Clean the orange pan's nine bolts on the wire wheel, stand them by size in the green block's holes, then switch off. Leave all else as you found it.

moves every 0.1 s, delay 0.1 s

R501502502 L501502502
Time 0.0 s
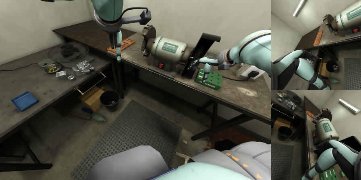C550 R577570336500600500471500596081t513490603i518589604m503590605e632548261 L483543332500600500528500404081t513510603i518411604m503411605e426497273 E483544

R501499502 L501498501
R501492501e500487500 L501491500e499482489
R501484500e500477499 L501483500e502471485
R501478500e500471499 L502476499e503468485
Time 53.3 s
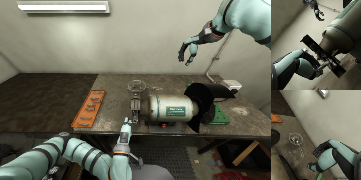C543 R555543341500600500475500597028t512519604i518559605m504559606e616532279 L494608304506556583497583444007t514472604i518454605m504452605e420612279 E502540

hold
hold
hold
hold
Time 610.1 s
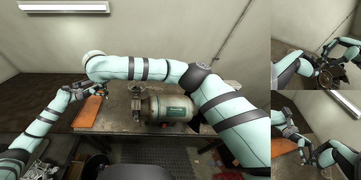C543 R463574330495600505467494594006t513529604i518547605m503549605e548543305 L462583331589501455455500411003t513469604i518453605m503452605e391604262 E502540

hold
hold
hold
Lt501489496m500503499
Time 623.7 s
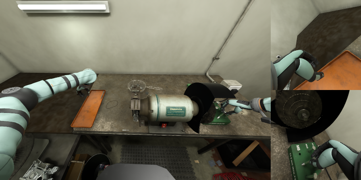C543 R629609319499600503451497587006t512529604i518546605m503549605e632583229 L410620364503600506600497509024t512479604i518442605m504442605e402562298 E502540

hold
hold
hold
hold
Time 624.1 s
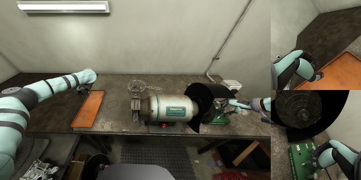C543 R629609319499600503451497587006t512529604i518546605m503549605e632583229 L410620364503600506600497509024t512479604i518442605m504442605e402562298 E502540

hold
hold
hold
hold
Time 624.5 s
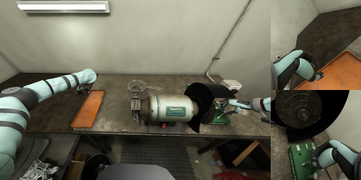C543 R629609319499600503451497587006t512529604i518546605m503549605e632583229 L410620364503600506600497509024t512479604i518442606m504442605e402562298 E502540

hold
hold
hold
hold
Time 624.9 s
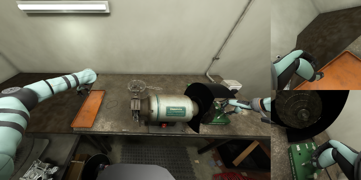C543 R629609319499600503451497587006t512529604i518546605m503549605e632583229 L410620364503600506600497509024t512479604i518442605m504442605e402562298 E502540

hold
hold
hold
hold
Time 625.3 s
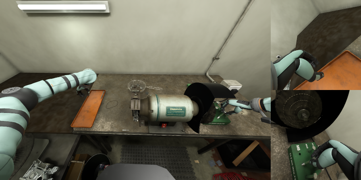C543 R629609319499600503451497587006t512529604i518546605m503549605e632583229 L410620364503600506600497509024t512479604i518442605m504442605e402562298 E502540

hold
hold
hold
hold
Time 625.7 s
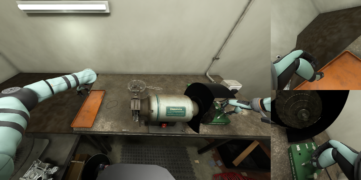C543 R629609319499600503451497587006t512529604i518546605m503549605e632583229 L410620364503600506600497509024t512479604i518442605m504442605e402562298 E502540

hold
hold
hold
hold
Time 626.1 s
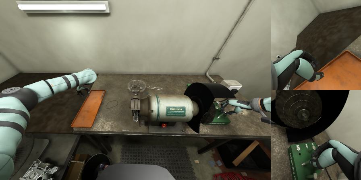C543 R629609319499600503451497587006t512529604i518546605m503549605e632583229 L410620364503600506600497509024t512479604i518442605m504442605e402562298 E502540

hold
hold
hold
hold
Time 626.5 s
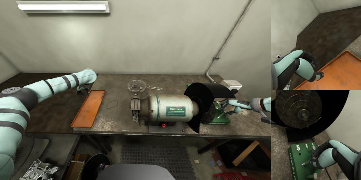C543 R629609319499600503451497587006t512529604i518546605m503549605e632583229 L410620364503600506600497509024t512479604i518442605m504442605e402562298 E502540

hold
hold
hold
hold
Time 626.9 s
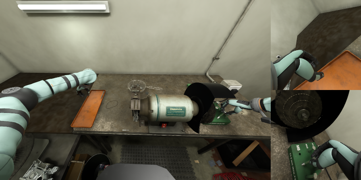C543 R629609319499600503451497587006t512529604i518546605m503549605e632583229 L410620364503600506600497509024t512479604i518442605m504442605e402562298 E502540

hold
hold
hold
R501504499500500501500
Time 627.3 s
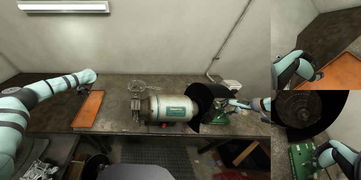C543 R629609319499600503451497587006t512529604i518546605m503549605e632583229 L410620364503600506600497509024t512479604i518442605m504442605e402562298 E502540

R501507499
R501509499500500501500
R501510499
R500509499
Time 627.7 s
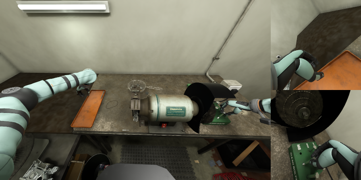C543 R629612319498600502451497587006t512529604i518546605m503549605e632584229 L410620364503600506600497509024t512479604i518442605m504442605e402562298 E502540

R500507499
hold
hold
hold
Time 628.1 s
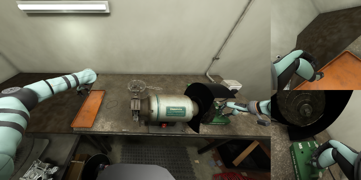C543 R629614319497600502451497587006t512529604i518546605m503549605e631586229 L410620364503600506600497509024t512479604i518442605m504442605e402562298 E502540

hold
hold
hold
hold
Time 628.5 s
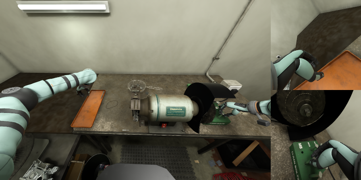C543 R629614319497600502451497587006t512529604i518546605m503549605e631586229 L410620364503600506600497509024t512479604i518442606m504442605e402562298 E502540

hold
hold
hold
Rt500508497
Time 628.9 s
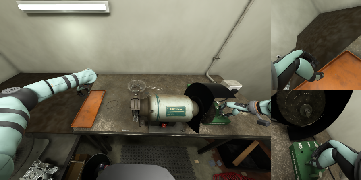C543 R629614319497600502451497587006t512529604i518546605m503549605e631586229 L410620364503600506600497509024t512479604i518442605m504442605e402562298 E502540

Rt500504499i500499500m500497499
Rt500499500i500501500m500501500
Ri500501500
Rt500498500i500502500m500502500
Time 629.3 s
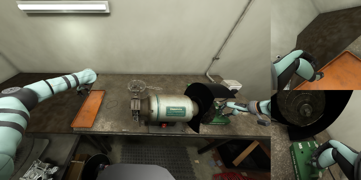C543 R629614319497600502451497587007t512529604i518547605m503549606e631586229 L410620364503600506600497509024t512479604i518442605m504442605e402562298 E502540

Rt500498500i500503500m500502500
Rt500496500i500504500m500504500
Rt500491500i500510500m500509500
Rt500493500i500509500
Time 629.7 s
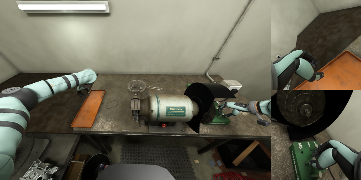C543 R629614319497600502451497587012t512526604i518550605m503552606e631586229 L410620364503600506600497509024t512479604i518442605m504442605e402562298 E502540

Ri500507500
hold
Ri500502500
hold
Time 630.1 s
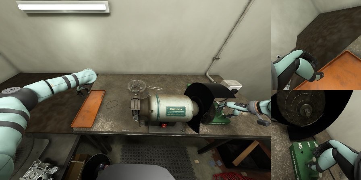C543 R629614319497600502451497587027t512520604i518559605m503560606e631586229 L410620364503600506600497509024t512479604i518442605m504442605e402562298 E502540

hold
hold
R500499499
R500495499
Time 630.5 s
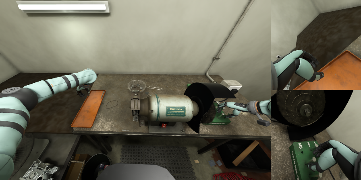C543 R629614319497600502451497587028t512519604i518560605m503560606e631586229 L410620364503600506600497509024t512479604i518442605m504442605e402562298 E502540

R500488500
R500481500
R500472502e507480506
R499463506
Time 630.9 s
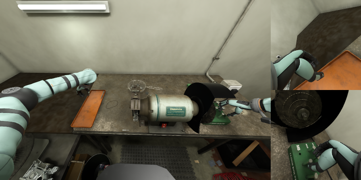C543 R629609320498600502451497587028t512519604i518560605m503560606e633582229 L410620364503600506600497509024t512479604i518442605m504442605e402562298 E502540

R498455510
R496450514
R493449520
R491450524500501500500
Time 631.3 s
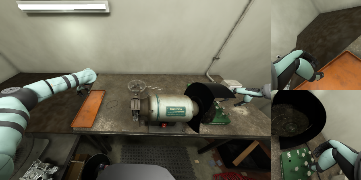C543 R628589324498600502451497587028t512519604i518560605m503560606e636570235 L410620364503600506600497509024t512479604i518442605m504442605e402561298 E502540

R488453528500502500500e495469539
R485455531500502499500
R481458531499502499500
R478460529500502499500
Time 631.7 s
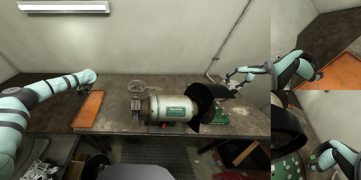C543 R623568337498600501453498588028t512519604i518560605m503560606e634558252 L410620364503600506600497509024t512479604i518442605m504442605e402562298 E502540

R471466520500503499500
R463474509500504499500
R454481498501505499500
R447488490501505500500
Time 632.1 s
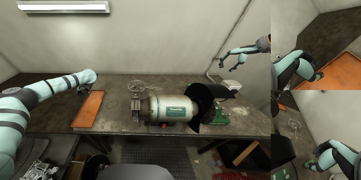C543 R610553346500600499457501590028t512519604i518560605m503560606e628550265 L410620364503600506600497509024t512479604i518442606m504442605e402562298 E502540

R444492485501505501500
R443493484500505501500e495488509
R442493484500505501500e489488515
R442493484500505501500
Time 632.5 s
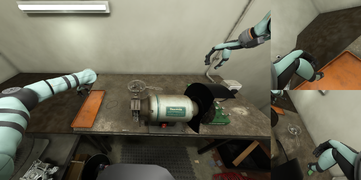C543 R586548342501600500465500594028t512519604i518560605m503560606e627546267 L410620364503600506600497509024t512479604i518442605m504442605e402562298 E502540

R447493484500505501500
R453494486500504501500
R464496489500503501500
R477498493
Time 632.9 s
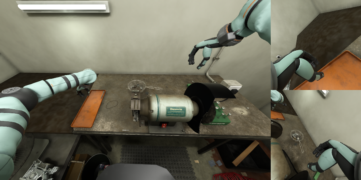C543 R563545335500600500472500596028t512519604i518560605m503560606e621540274 L410620364503600506600497509024t512479604i518442605m504442605e402562298 E502540

R489499496
R497500497
hold
hold
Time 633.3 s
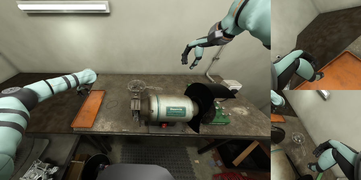C543 R556544334500600500473500596028t512519604i518560605m503560606e619537277 L410620364503600506600497509024t512479604i518442605m504442605e402562298 E502540

hold
hold
hold
hold
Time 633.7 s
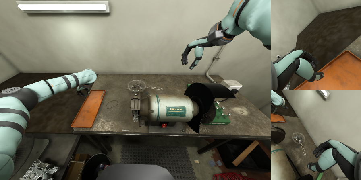C543 R556544334500600500473500596028t512519604i518560605m503560606e619537277 L410620364503600506600497509024t512479604i518442605m504442605e402562298 E502540

R501502499
hold
hold
hold
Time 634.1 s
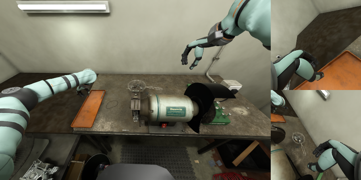C543 R556544334500600500473500596028t512519604i518560605m503560606e619538277 L410620364503600506600497509024t512479604i518442605m504442605e402562298 E502540

hold
hold
hold
hold
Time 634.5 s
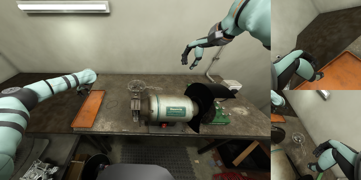C543 R556544334500600500473500596028t512519604i518560605m503560606e619538277 L410620364503600506600497509024t512479604i518442605m504442605e402562298 E502540

hold
hold
hold
hold
